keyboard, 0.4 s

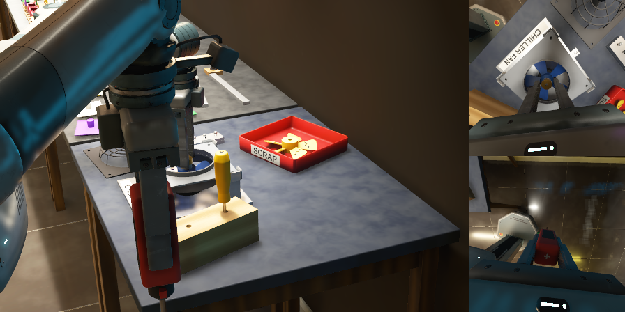R -96 420 685, 1 100 0, 23 0 -97, 42. L -127 690 1483, 0 100 0, 19 0 98, 36. Base. Camera 777, -1 42 91, 100 3 0

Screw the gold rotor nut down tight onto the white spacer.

R> x10 L> a1 w1 q45
